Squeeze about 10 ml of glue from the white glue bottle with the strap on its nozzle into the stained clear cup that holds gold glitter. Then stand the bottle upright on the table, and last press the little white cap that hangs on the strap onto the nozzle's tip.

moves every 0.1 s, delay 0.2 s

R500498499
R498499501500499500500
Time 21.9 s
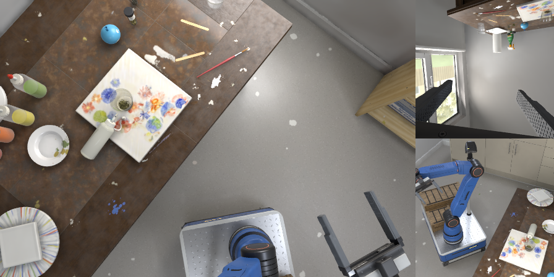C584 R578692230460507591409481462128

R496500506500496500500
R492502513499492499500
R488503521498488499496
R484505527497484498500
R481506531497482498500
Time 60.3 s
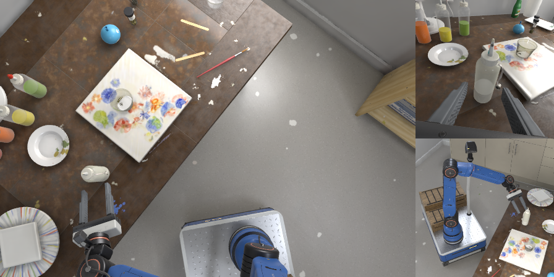C584 R403763236474557578595499532068

hold
hold
hold
hold
hold
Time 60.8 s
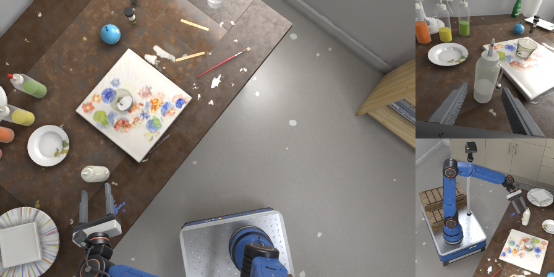C584 R403763236474557578595499532068

hold
hold
hold
hold
hold
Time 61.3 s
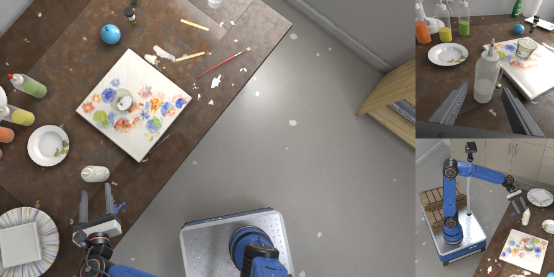C584 R403763236474557578595499532068

hold
hold
hold
hold
hold
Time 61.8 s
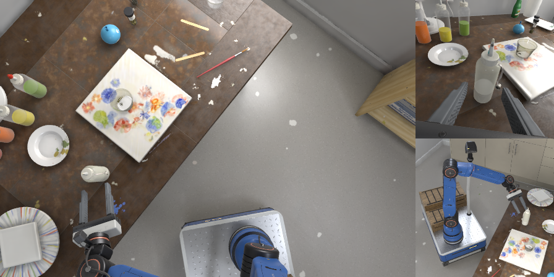C584 R403763236474557578595499532068

hold
hold
hold
hold
hold
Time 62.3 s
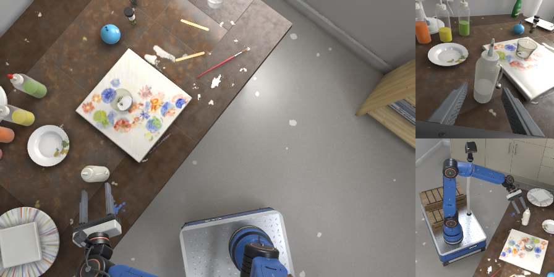C584 R403763236474557578595499532068

R502499499499499502500
R503499499498499504497
R506500500496498508500
R507501500493497511500
R509501500491496513500
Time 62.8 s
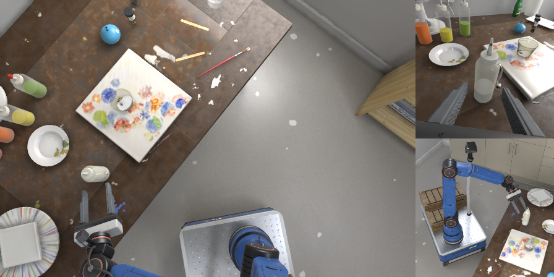C584 R404763236471557577594504533068

R509501500491496514497
R509501501491496515500
R509501502490497516497
R508502502490497516500
R507502502490497515497
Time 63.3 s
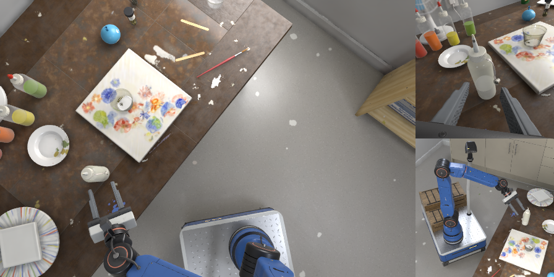C584 R408765236454559567589529536062

R506502502490497515500
R506501503489498515497
R505502504489498515500
R505502504489498515497
R504502505490499515500
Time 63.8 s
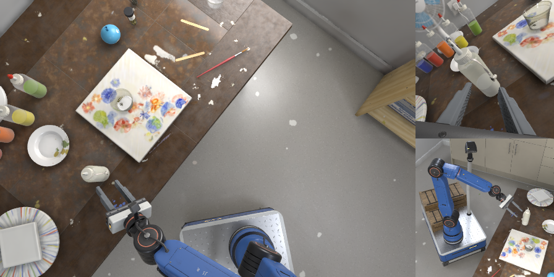C584 R412767238435554554575558531053

R503502506489499515497
R502502506489499514500
R502502507489498514497
R502502507488498514500
R501503508488498514497
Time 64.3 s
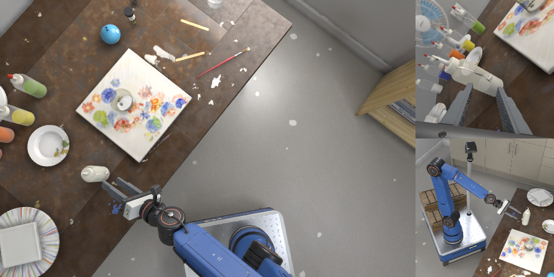C584 R414769241420543541553583517044

R500502508488498514500
R499502509488498514497
R499502510488498514500
R499502510489498514497
R498502509490498513500
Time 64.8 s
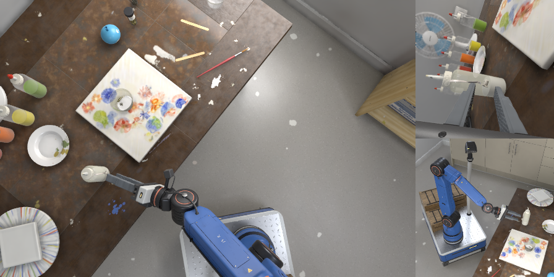C584 R414771245410530531532595501038

R498501508491498511497
R498500506493498508500
R499499503496499505497
R499498500498500503500
R500499499499500501497
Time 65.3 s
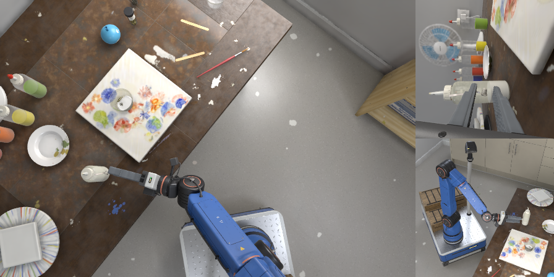C584 R413772250404516523512598484032

hold
hold
hold
hold
hold
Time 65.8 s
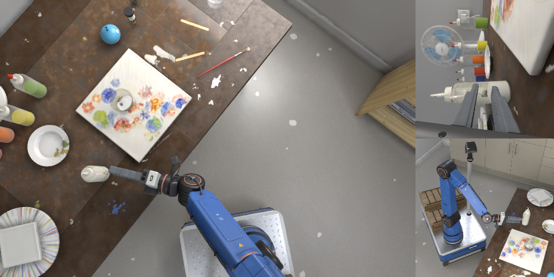C584 R413772250404514523510598482026

hold
hold
hold
hold
R496499499
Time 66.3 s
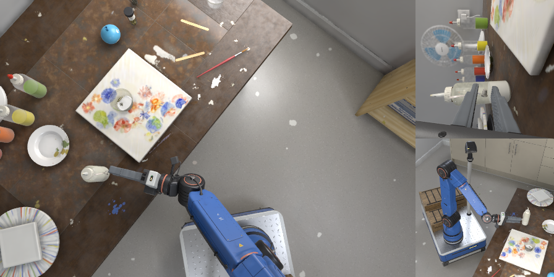C584 R413772250404514523510598482026

R493500499
R491500500
R491499501
R492499501
R493500500
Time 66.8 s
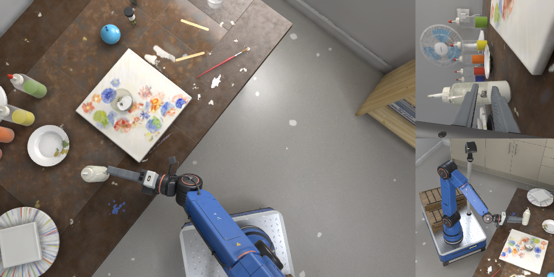C584 R410773251404514523510598482026

hold
hold
hold
R500498500500500500492
hold
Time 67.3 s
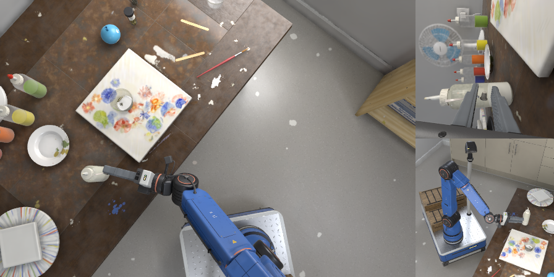C584 R408773251404514523510598482026

hold
hold
R500499499500500500492
hold
R500498499500500500495
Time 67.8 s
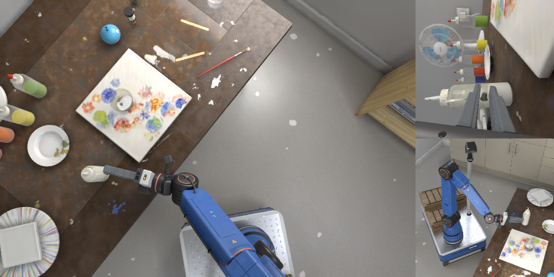C584 R408773251404514523510598482013

R500498499
R500498499501500500495
hold
R500498499500500500500
hold
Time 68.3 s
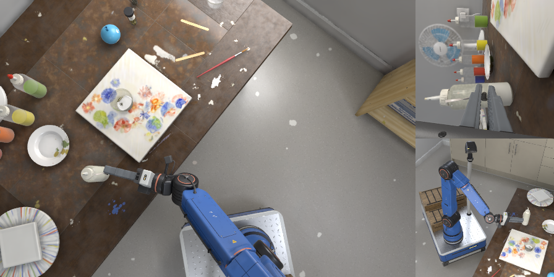C584 R408773251404514523510598483012

hold
hold
hold
hold
hold
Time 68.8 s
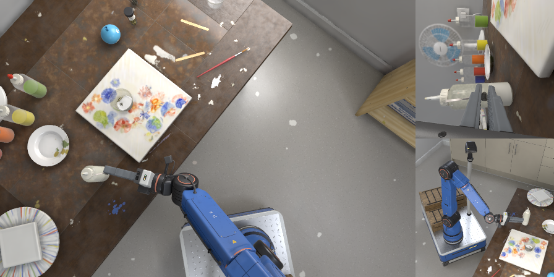C584 R408773251404514523510598483012

hold
hold
hold
hold
hold
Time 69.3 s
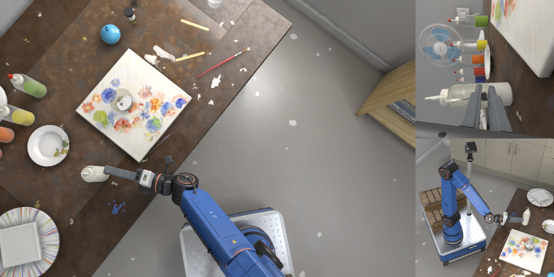C584 R408773251404514523510598483012

hold
hold
R501497499502500499500
R502494499505500499500
R504490499510500498500
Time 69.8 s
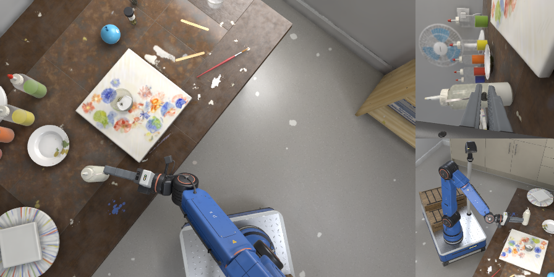C584 R408773251404514523510598483012

R505486499514500497500
R505483499517500496500
R503481498518500496500
R501481498519501496500
R500480498519501496500
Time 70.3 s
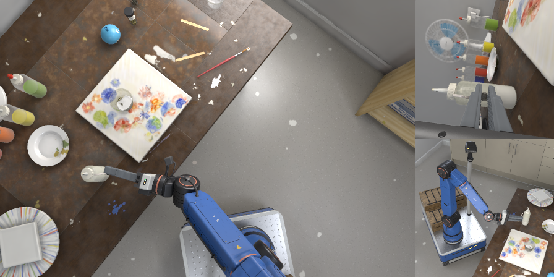C584 R410768251404514525514599502012

R499480498519500495500
R498480498519500495500
R498479497519500496500
R499480497519500496500
R499480497519500496500
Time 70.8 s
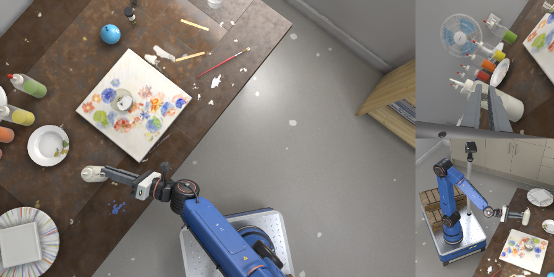C584 R410759250405512530523591534012

R499480497519501496500
R498480497519501496500
R498480498519500496500
R499480498519500496500
R499480497519500496500
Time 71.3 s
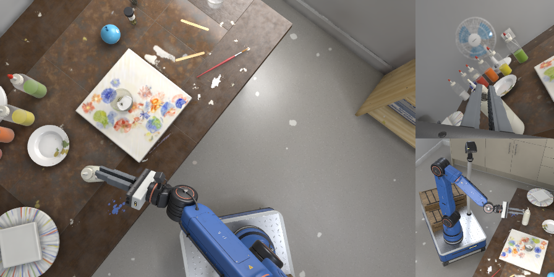C584 R409749249406508534529572563012

R498480497519500495500
R497481497519500495500
R495484497519500496500
R492488497519501496500
R489492498519501496500
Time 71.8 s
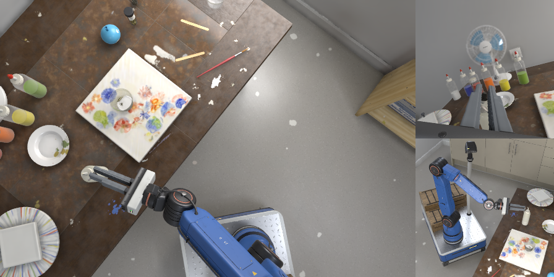C584 R408740249407505536534544583012

R487495498519500496500
R486498498518500496500
R486499498516500497500
R490499498512500498500
R494499499507500498500
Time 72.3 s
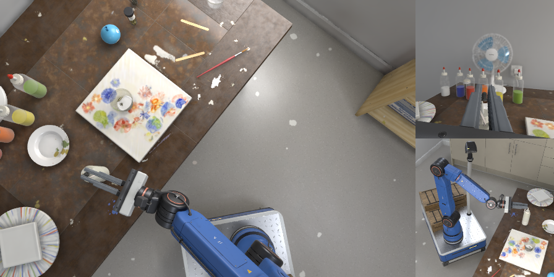C584 R402737248407499537537508592012

R497498499503500499500
hold
R500499499
hold
hold
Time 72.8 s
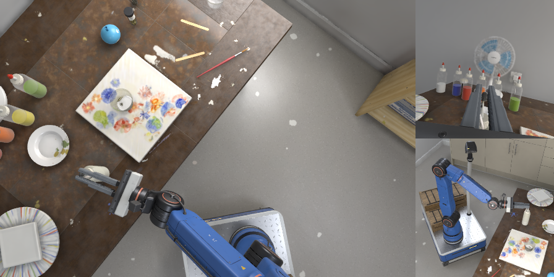C584 R399737248407497537537499593012

hold
hold
hold
hold
hold
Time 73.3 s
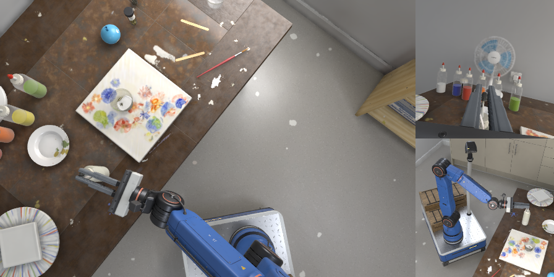C584 R399737248407497537537499593012

hold
hold
hold
hold
hold
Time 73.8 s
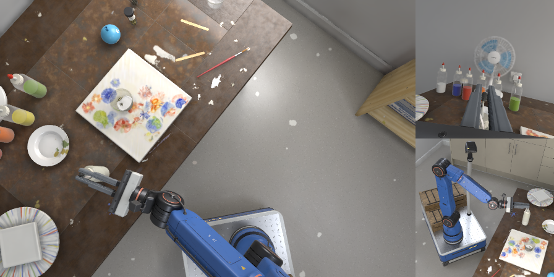C584 R399737248407497537537499593012

R499499500501500500500
R499500500
R499501500501500500500
R500502499
R500504499
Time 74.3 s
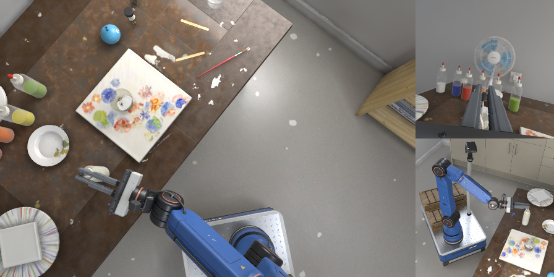C584 R399737248407497537537498593012

R500506499
R500505499
R500505499
R500504499
R500505499
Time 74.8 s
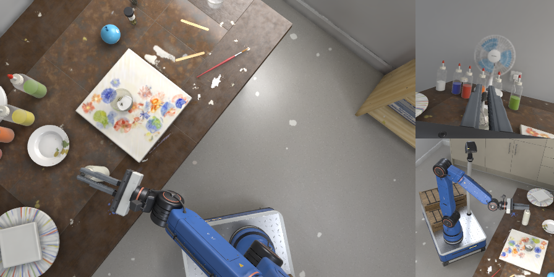C584 R399740248407497537537498593012

R500506499
R500508499
hold
hold
hold
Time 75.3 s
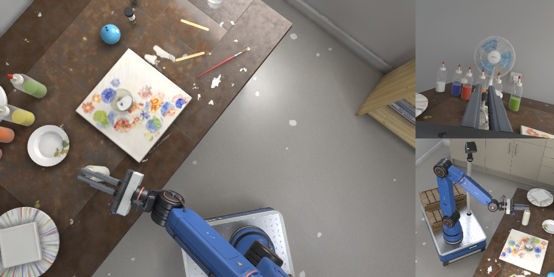C584 R399741248407494537537498593012

hold
R499505499
R499502499
R500498499
R500496499
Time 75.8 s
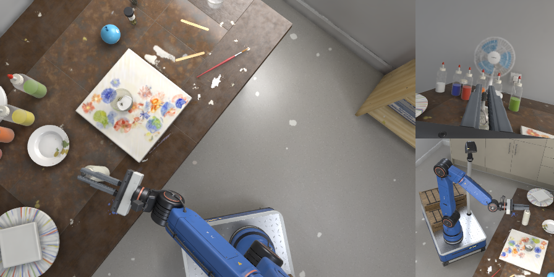C584 R399741248407494537537498593012

R500495499
hold
hold
hold
hold
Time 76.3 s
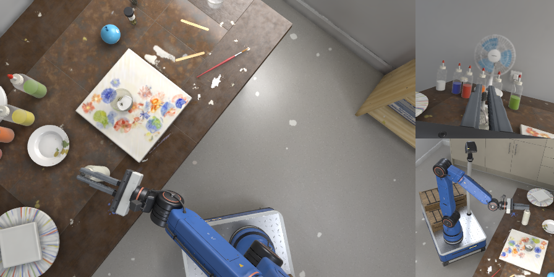C584 R399740248407497537537498593012

hold
hold
hold
hold
hold
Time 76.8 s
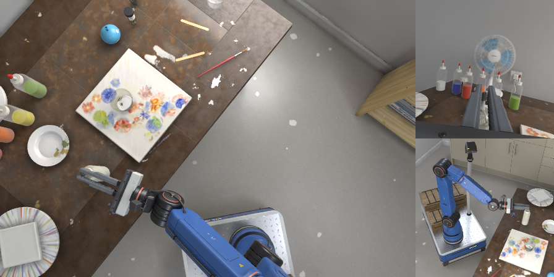C584 R399740248407497537537498593012

hold
hold
hold
hold
hold
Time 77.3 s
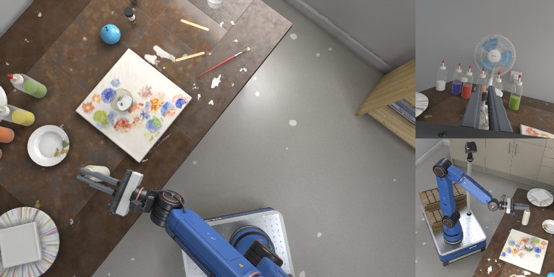C584 R399740248407497537537498593012

hold
R500499499
R500501499500500500522
hold
hold
